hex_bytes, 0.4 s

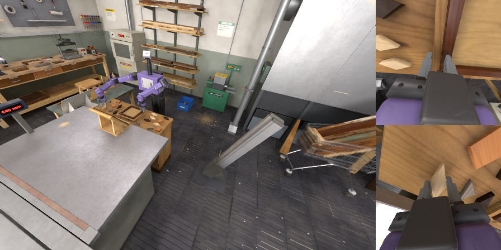R -1032 1068 1558, 0 100 -1, 94 1 35, 37. L -503 1051 1498, 0 100 0, -88 0 47, 30. Base. Camera 1115, 6 64 77, 100 -10 0

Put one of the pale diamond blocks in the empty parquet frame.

605BF575E807804568B526583CF80D8047F6CA568B800800800
